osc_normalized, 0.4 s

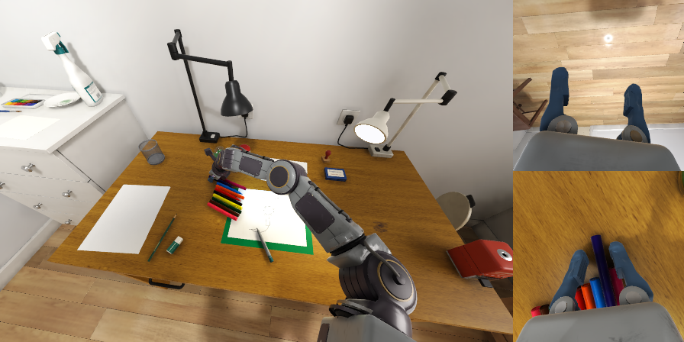R 609 -397 773, 54 1 -84, 3 -100 0, 28. L 348 178 975, 3 -5 -100, -100 -6 -3, 72. Base. Head -60 49. Camera 199 -68 1368, 33 -57 -75, -87 -50 0

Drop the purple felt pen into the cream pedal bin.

[-0.001, 0.001, -0.029, 0.007, -0.010, 0.001, 0.23, 0.000, 0.000, 0.000, 0.000, 0.000, 0.000, -1.00, 0.000, 0.000, 0.000, 0.000, 0.000]
